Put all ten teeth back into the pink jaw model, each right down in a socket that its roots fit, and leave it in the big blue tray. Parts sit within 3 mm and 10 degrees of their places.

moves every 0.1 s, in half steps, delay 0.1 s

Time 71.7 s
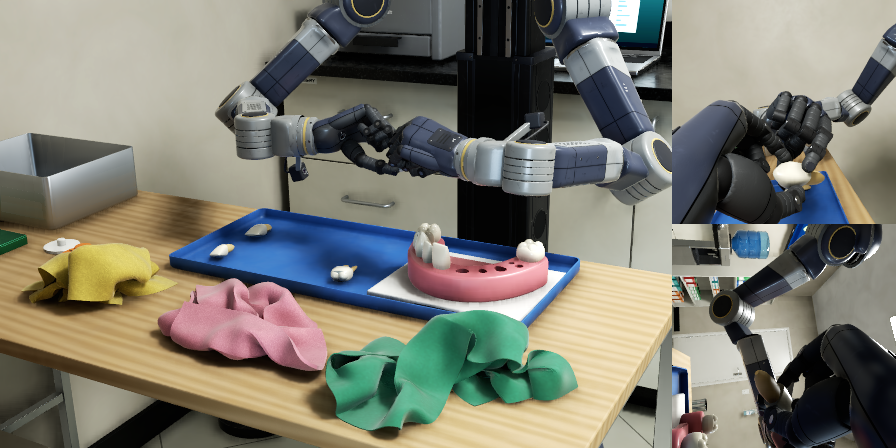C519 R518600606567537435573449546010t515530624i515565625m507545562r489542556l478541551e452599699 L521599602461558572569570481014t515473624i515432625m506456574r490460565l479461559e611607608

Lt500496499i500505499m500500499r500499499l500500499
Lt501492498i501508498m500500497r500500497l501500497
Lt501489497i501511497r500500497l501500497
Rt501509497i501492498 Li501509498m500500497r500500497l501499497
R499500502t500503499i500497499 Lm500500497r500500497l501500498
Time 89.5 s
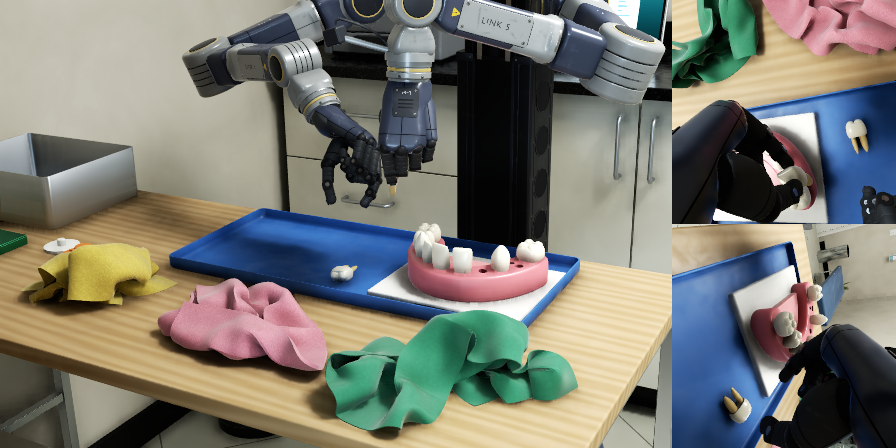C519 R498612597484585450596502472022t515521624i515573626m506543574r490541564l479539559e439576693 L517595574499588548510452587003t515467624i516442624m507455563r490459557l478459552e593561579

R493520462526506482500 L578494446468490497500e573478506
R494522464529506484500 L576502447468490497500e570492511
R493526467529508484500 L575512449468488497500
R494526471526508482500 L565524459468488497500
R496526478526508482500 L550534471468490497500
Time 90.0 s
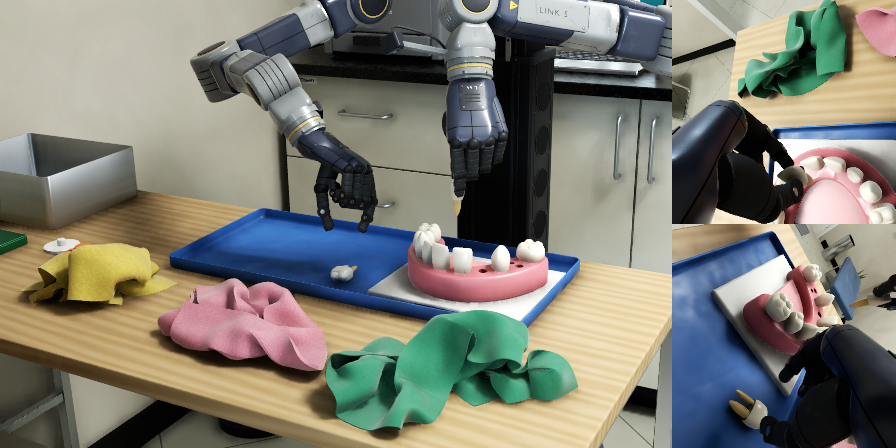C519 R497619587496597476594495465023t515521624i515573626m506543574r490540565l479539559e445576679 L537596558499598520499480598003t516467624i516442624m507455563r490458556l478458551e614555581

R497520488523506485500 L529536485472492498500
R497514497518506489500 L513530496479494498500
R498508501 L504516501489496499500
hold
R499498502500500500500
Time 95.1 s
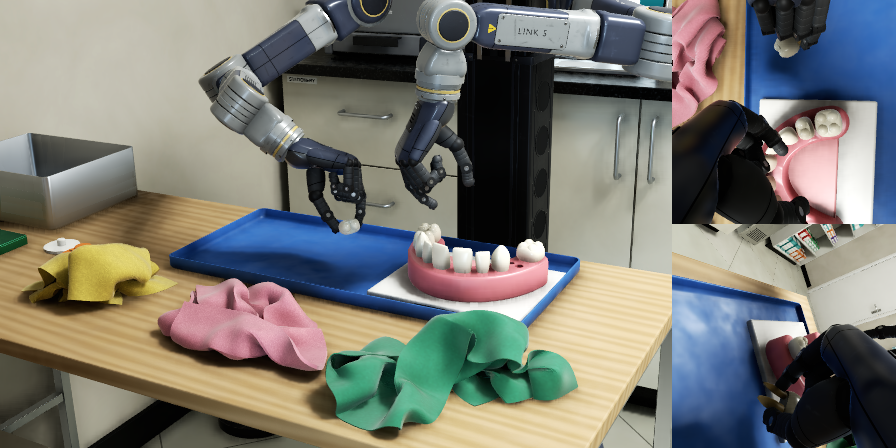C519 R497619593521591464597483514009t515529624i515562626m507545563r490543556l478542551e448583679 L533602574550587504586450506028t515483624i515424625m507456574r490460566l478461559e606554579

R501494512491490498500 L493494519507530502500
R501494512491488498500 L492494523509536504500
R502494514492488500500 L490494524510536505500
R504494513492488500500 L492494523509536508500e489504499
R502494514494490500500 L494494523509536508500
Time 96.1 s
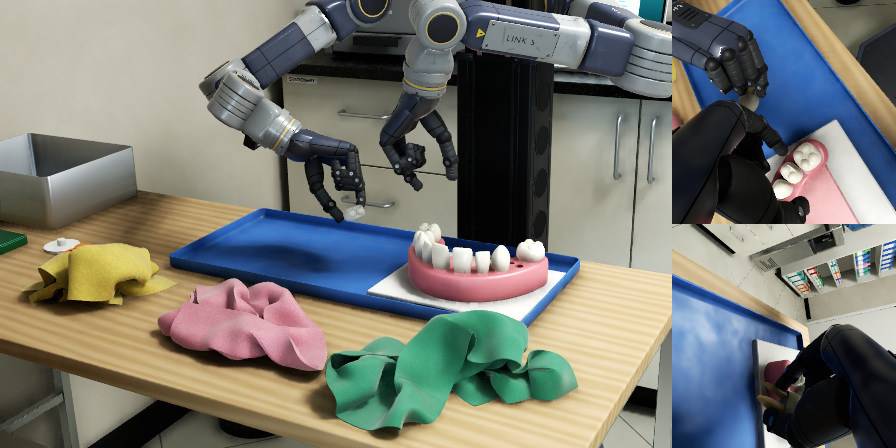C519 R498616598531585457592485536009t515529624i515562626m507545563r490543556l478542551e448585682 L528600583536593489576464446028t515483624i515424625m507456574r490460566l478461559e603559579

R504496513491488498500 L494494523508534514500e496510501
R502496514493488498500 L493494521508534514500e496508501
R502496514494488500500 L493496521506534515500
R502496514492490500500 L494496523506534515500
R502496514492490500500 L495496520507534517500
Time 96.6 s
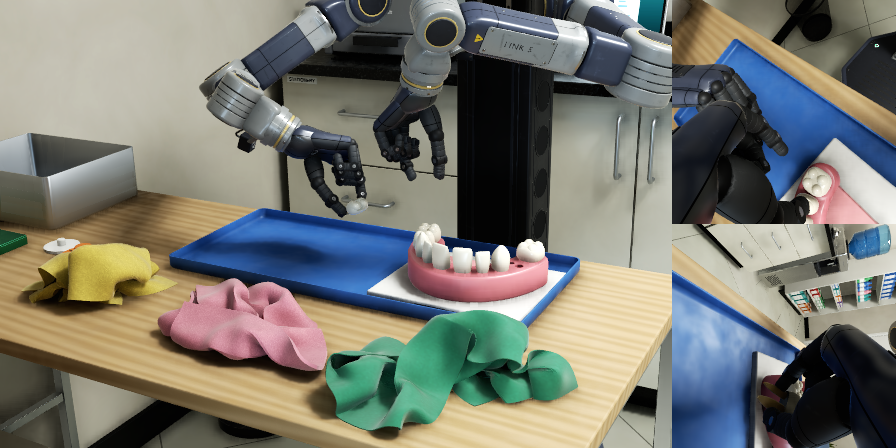C519 R499615601536581454587487547009t515529624i515562626m507545563r490543556l478542551e448586683 L526599589519597487559478422028t515483624i515424625m507456574r490460566l478461559e602563580

R502496514492488500500 L495496520507532517500
R502496514491488498500 L493498521507532519500
R502496514491488498500e497498503 L493498521507532519500
R504496513494488500500 L495498520507532519500
R502496514494488500500 L495498520508530521500e497514503
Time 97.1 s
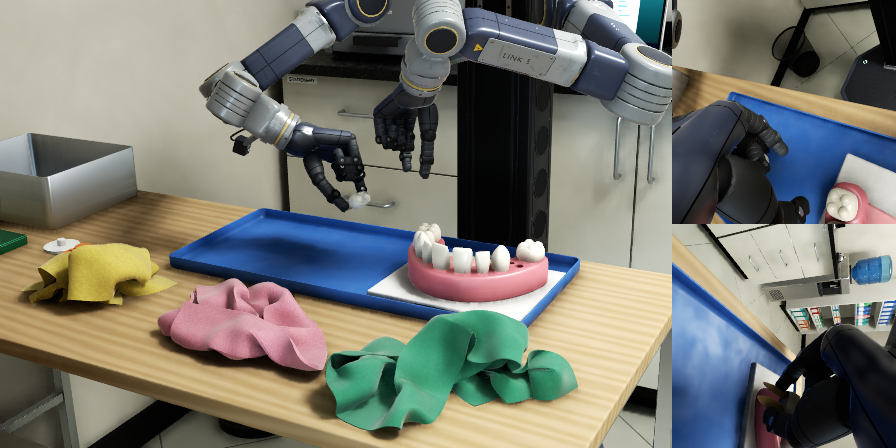C519 R500614605542577452582491557009t515529624i515562626m507545563r490543556l478542551e447587685 L523599594498600490534491406028t515483624i515424625m507456574r490460566l478461559e601568581

R502496514492488500500 L493498521506530521500
R502498514492488500500 L495498518506530521500
R502498514491490498500 L495498518507530523500
R502498514491490498500 L495500518507528525500
R504496513492488500500 L493500519507528525500
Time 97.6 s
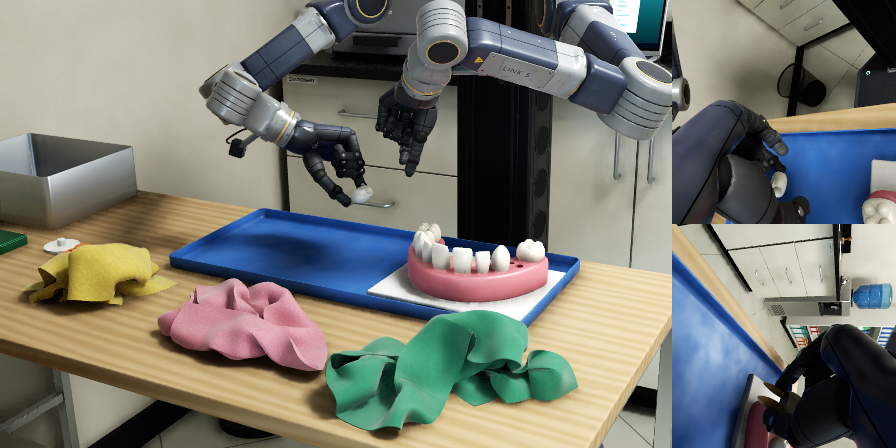C519 R500614608548573451575495566009t515529624i515562626m507545563r490543556l478542551e447587686 L520598599476597500507502400028t515483624i515424625m507456574r490460566l478461559e601574582

R504496513492488500500 L493500519505528526500
R502498514494488500500 L495502518505526526500
R502500514494488500500 L495504518505526526500e498520509
R504498513491488498500 L493504519505526526500e498518509
R502498514491488498500 L492504517506524527500
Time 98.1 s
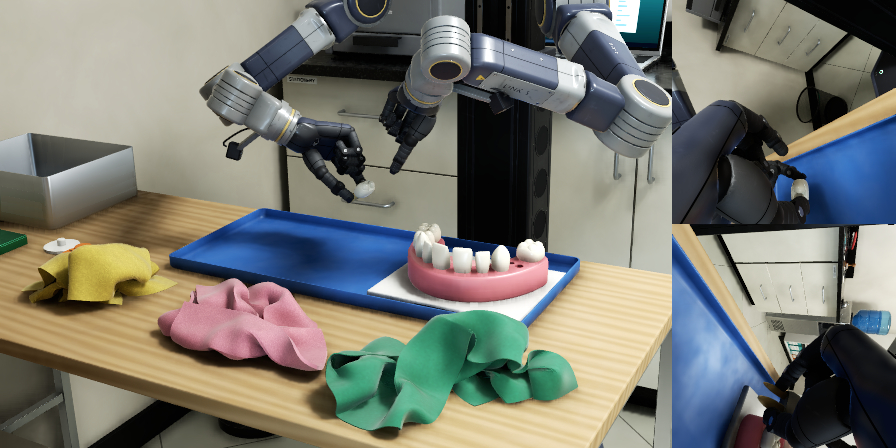C519 R501613611553570452567500574009t515529624i515562626m507545563r490543556l478542551e447588687 L518599604455588514480505402028t515483624i515424625m507456574r490460566l478461559e600581585

R502498514492488500500 L492504517506524529500
R502498514492490500500 L492506517506524529500
R502498514492490500500 L492508517506524529500
R503498512494488500500 L492508515504522530500
R503498510493488498500e497494497 L493508510504520530500
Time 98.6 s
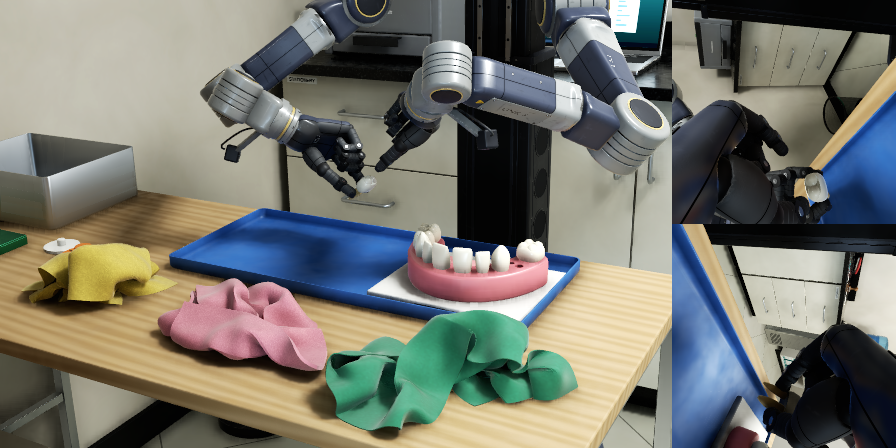C519 R502613615559565452559506581009t515529624i515562626m507545563r490543556l478542551e447589689 L514600609437572531457502410028t515483624i515424625m507456574r490460566l478461559e599588589

R502500508493490498500 L495508505505516526500
R502500506494492500500 L497508505504512520500
R502498506 L499504504501508512500
R501498504
hold
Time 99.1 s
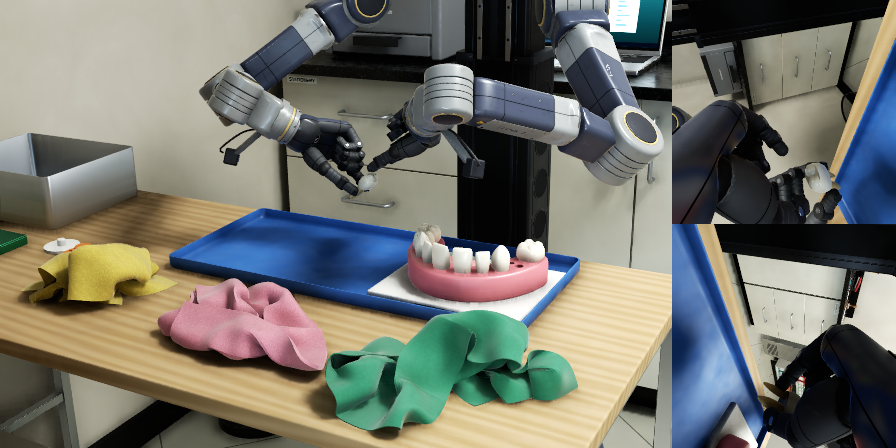C519 R502612616563563454553509584009t515529624i515562626m507545563r490543556l478542551e447588689 L513601610430558541447495415028t515483624i515424625m507456574r490460566l478461559e599593592

hold
L497516503500500508500e505506505
L491530507501502516500
L488528510500502515500
L484520511
L486516508t500495500i500505500
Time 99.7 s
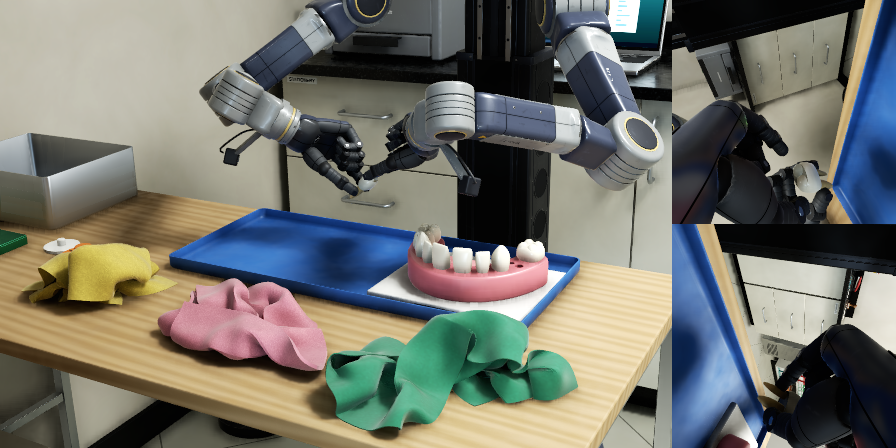C519 R502613616563563454553509584009t515529624i515562626m507545563r490543556l478542551e447588689 L511606611425552542447491416028t515483624i515424625m507456574r490460566l478461559e599596594

L488512508t500497500i500503500
L493508506t500497500i500503500
L497506503t501491499i501508499m500500498r500500498l501500498
L499502502t500499500i500502500m499500500r500501500l501500500
Lt500493499i500507499m500500499r500500499l500500499
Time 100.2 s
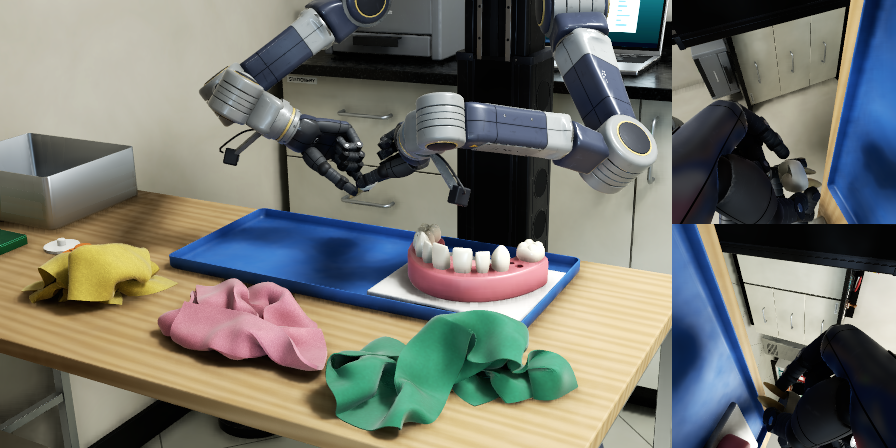C519 R502613616563563454553509584009t515529624i515562626m507545563r490543556l478542551e447588689 L508609612425552542447491416020t515478624i516429625m507456574r490460566l479461559e598598595

Lt499499501i499501501m500500501r500500501l500500501
Li499503501m500500501
Lt500499500i500502500
Lt501492498i501509497m500500498r500499498l500499498
Lt502484496i503515495m500500497r500500497l501500497
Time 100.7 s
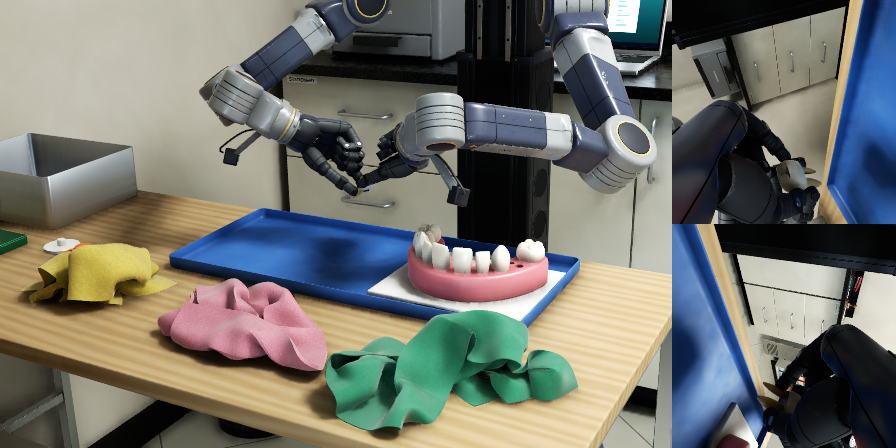C519 R502613616563563454553509584009t516529624i515562625m507545563r490543556l478542551e447588689 L508609613425552542447491416016t515475624i515432626m506456574r490460566l479461559e597598595

Lt501484495i502515495m500500497r500500497l501500497
Rt500514496i502486495 Lt501482495i502517495m500500497r500500497l501499498
R499498502t500505499i501495499 Lm500500497r500500497l501499498
R497496505t500499500i500501500 L502498501m500500497r500500497l500500498
R490494509t500498500i500502500 L508492498m500500497r500500497l500500498
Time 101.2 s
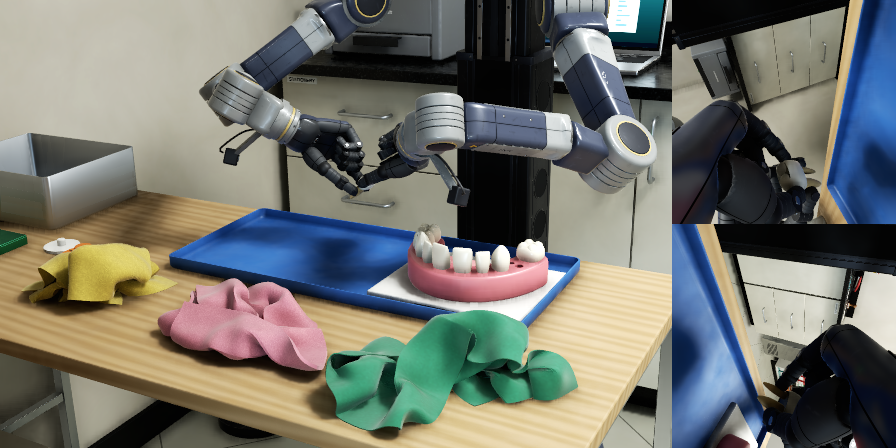C519 R502612616563563454553509584010t516529624i515562626m507545563r490543556l478542551e447588689 L508609613425552542447491416013t515473624i515434625m506456569r490460561l479460555e597598595

R485492513t500497500i499503500 L515484496500498500500
R487490512498502501500t500494500i499507500m500500502r500499501l500499501 L521476492501494496500m500500497r500499497l500499498
R491492511496504501500t500494500i500509500r500497503l501498503 L523470487502488491500
R489492512494504502500m500499507r500498506l500498505 L531468477502480485500e529486492
R487490512494506502500m500500506l500499503 L537468469503474480500m500499498r500499499l500499499e537482491
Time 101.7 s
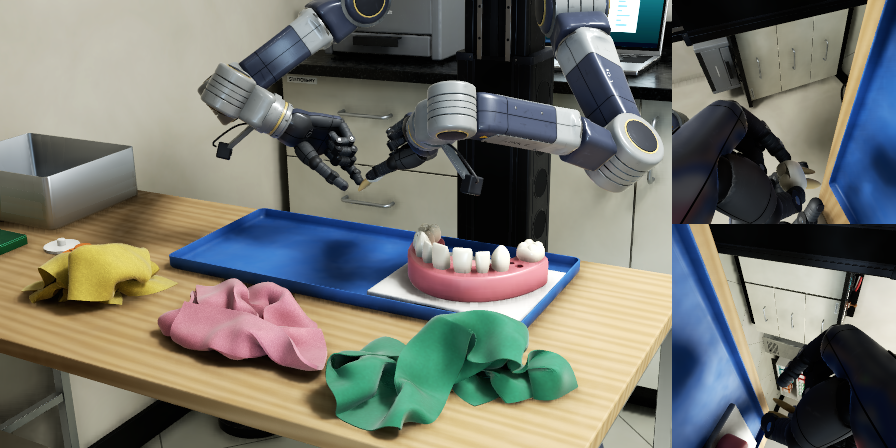C519 R499611618562562452554510583020t515523624i515569626m507545564r490541557l478540552e446589692 L512605610425554538451493413013t515473624i515434625m506456565r490459557l479459552e600597595

R486486510492506502500m500500506r500500503l500500502 L543470461504470478500
R484484511492506502500m500500505r500500502l500500502 L545472454504470478500
R484484511492508502500r500500502 L546476451503472480500r499499499
R484484509492508502500r500500502 L546480451503472480500e545466489
R483482507492506502500m499500501r500500502l501500502 L548482449502472479500e552452485
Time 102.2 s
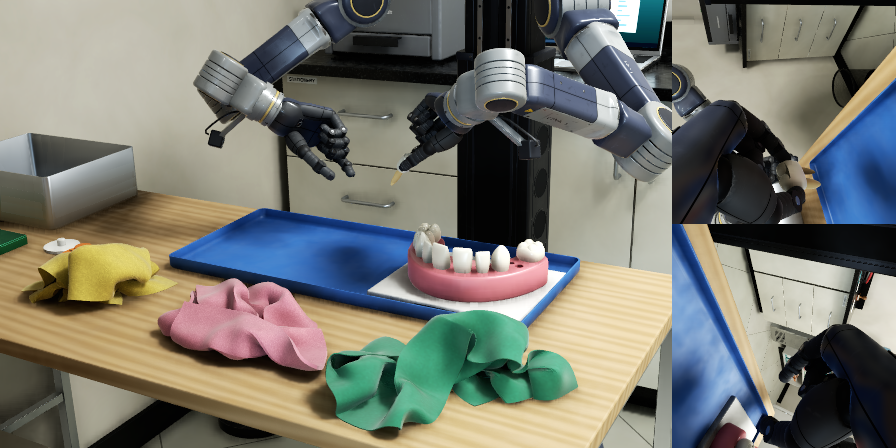C519 R494607621557560444559517579023t515521624i515573626m507544573r490540563l478539557e445590699 L523597598429567521475504403014t515473624i515435625m506455563r490458556l478458551e611592594

R483482507492506502500r500500502 L547484447504472478500e543458490
R485482506492506502500 L545488448504472478500e532470497
R485482506492506502500l500500501 L545492448502470479500e529472498
R485480504494508502500 L545494448502470479500
R485480504494508502500e494492514 L545496448502472479500
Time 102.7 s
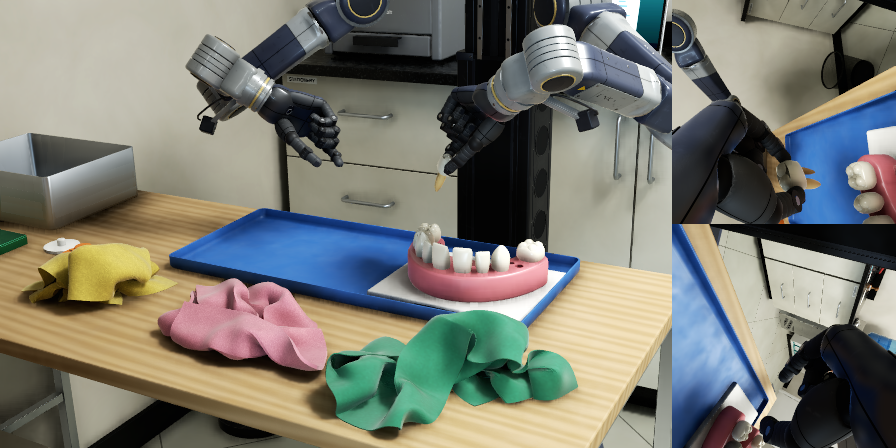C519 R489602622553557437563524574023t515521624i515573626m506544574r490540566l479539559e443589704 L536594583441580505503509400014t515473624i515435625m506455563r490458556l478458551e622582592

R486482502492506502500 L543500446502472479500
R486484502492506502500 L543504446502472479500
R484486501492506502500 L543510448503472480500e516478499
R481492499492508502500 L540518451502470479500e516478499
R487504499492508502500 L532526458502470479500
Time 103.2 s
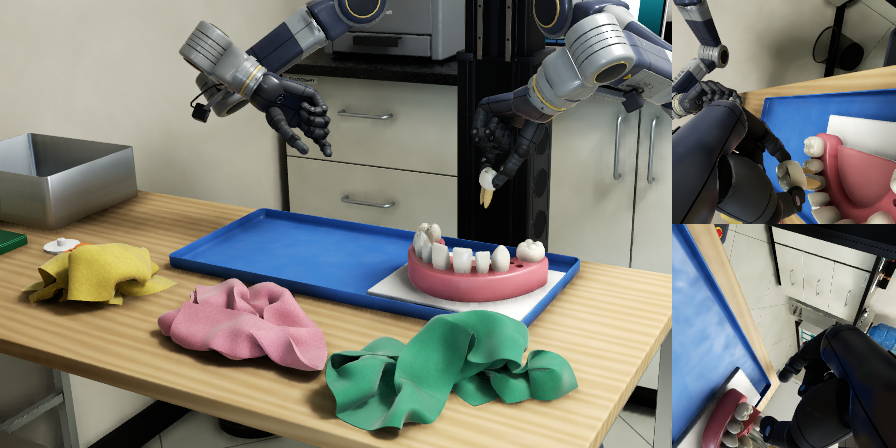C519 R485598621547553430568529568023t515521624i515573626m506544574r490540566l479539559e443588707 L549596567458590494532509406014t515473624i515435625m506455563r490458556l478458551e628576592

R494512502492506502500 L524530468502472479500
R499512502492504502500 L514530484501476483500
R501510502494504502500 L505524495501482487500
L501512502500490492500
L501502502
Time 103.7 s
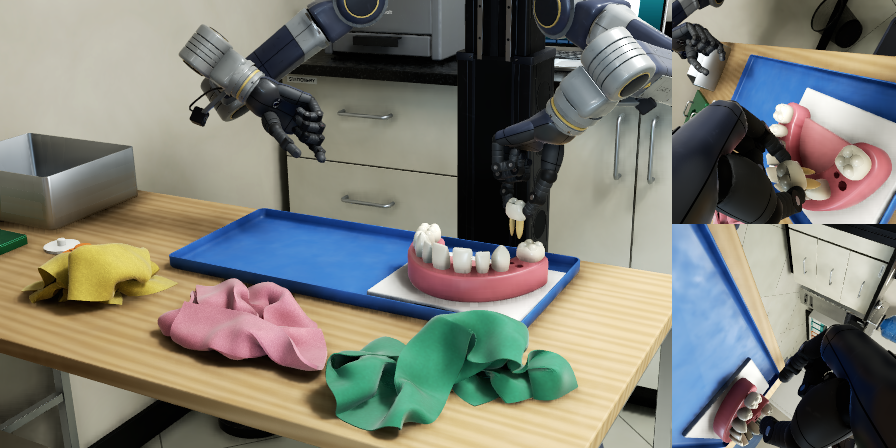C519 R483600621542549424571535562023t515521624i515573626m506544574r490540566l479539559e444592711 L556604559476596489554504416014t515473624i515435625m506455563r490458556l478458551e630575593

hold
hold
L499520504499502502500t502484496i503515496r500499500
L500540506t501486496i502514496
L500546506499500502500t501487497i502513497e503520512
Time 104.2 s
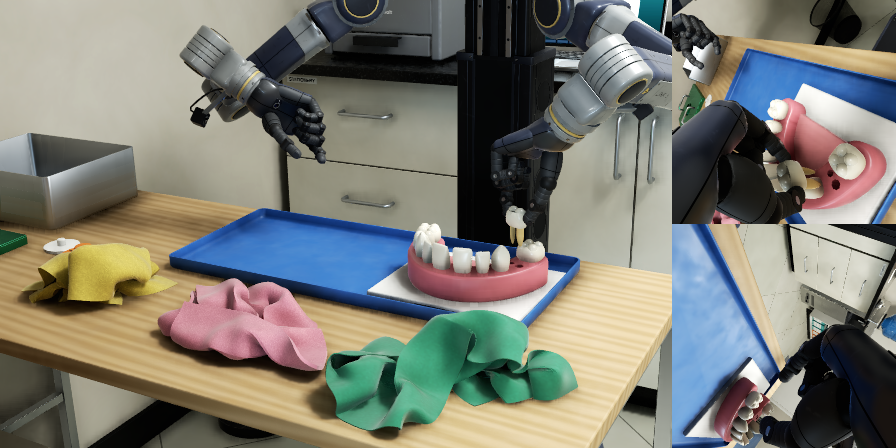C519 R483600621542549424571535561023t515521624i515573626m506544574r490540566l479539559e444592711 L555606559477597488555503417014t515473624i515434625m506455563r490458556l478458551e630576593

L501542502t501488497i501512497
L501536502
L501530502t501489498i502511497
L501524502
L501520502
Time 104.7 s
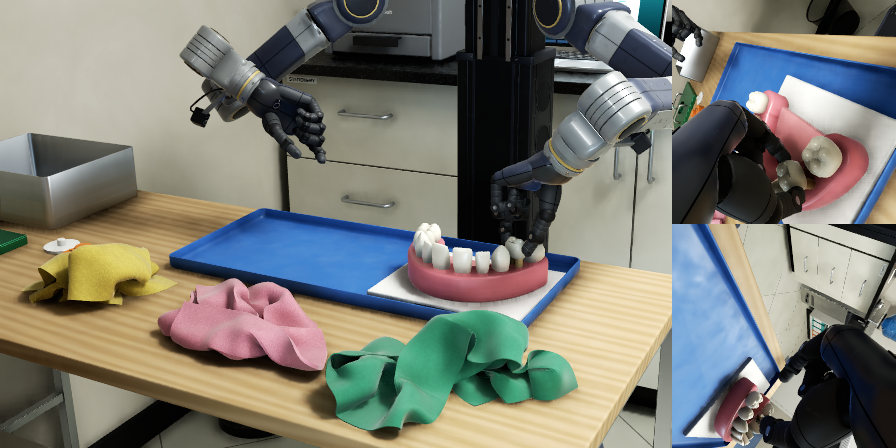C519 R483600621542549424571535561023t515521624i515573626m506544574r490540566l479539559e444592711 L555618560476596487555503417014t515474624i515434625m507455563r490457556l478458551e630581596

L499514502
L501508502t501492498i501508498
L501502502t500497499i500503499
L501496502t500501500i500499500
L501484502t500502500i500498500
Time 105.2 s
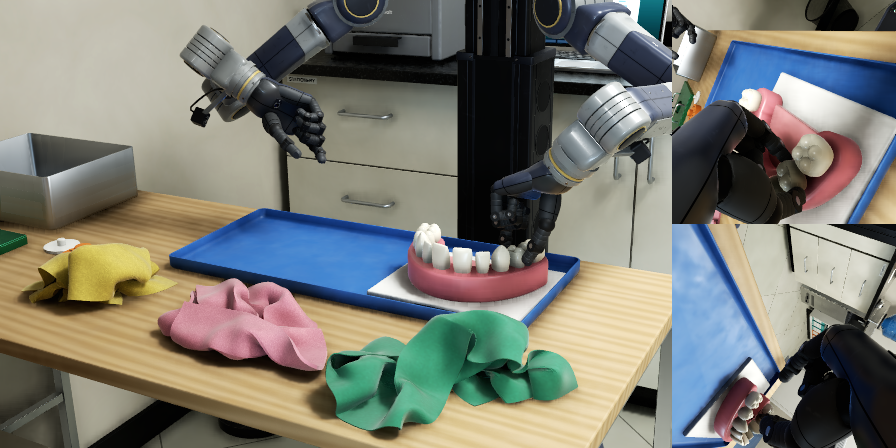C519 R483600621542549424571535561023t515521624i515573626m506544574r490540566l479539559e445592711 L555620560476596487555503417015t515474624i516434625m506455563r490457556l478458551e630583597

L499470502t500503500i500497500
L497458503t500504500i500496500e501478487
L493452504t500507500i500492500m500501505r500502503l501502502e500474485
L483444505m500502507r500501503l501503503e490472480
L469438507m500502508r500502507l500502505e481472476
